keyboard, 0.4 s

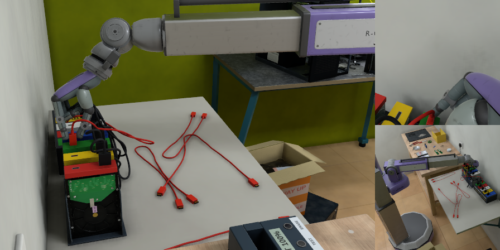R -236 416 824, 9 93 -36, -98 2 -20, 0, tips 16 36 122, 19 64 123, 7 32 69, -7 29 64, -17 31 56. Base. Camera 604, 1 43 90, 100 -2 0

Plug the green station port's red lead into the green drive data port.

> a1 r17 w3 z8 thumb -1 -8 1 index -4 2 0 middle -1 2 11 ring -1 0 6 little -1 0 8
